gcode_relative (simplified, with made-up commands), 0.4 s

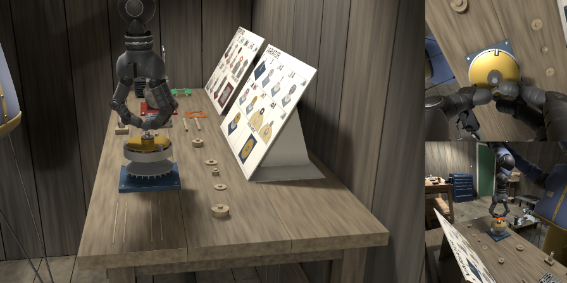R 585 -82 137, 2 1 -100, 98 -21 1, 7, tips 0 -17 158, 15 13 160, -15 11 160. Base. Camera 827 -1050 456, -9 94 -34, 100 9 0

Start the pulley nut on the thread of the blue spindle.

G91 G1 X-1.8 Y16.9 Z-9.9 A0.5 B-3.9 C0.1 S0.0
M100 (thumb) 0.0 -1.0 0.9
